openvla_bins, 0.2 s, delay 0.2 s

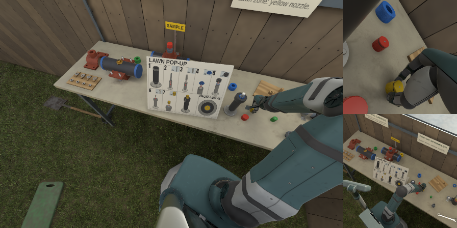R 497 -32 747, 20 53 83, 31 -83 46, 12, tips 15 25 124, 16 61 125, 7 44 73. Base. Camera 658, 0 -48 -88

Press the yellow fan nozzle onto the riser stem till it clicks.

128 127 127 128 128 128 0 128 128 128 128 128 128 128 128 127 128 128 128
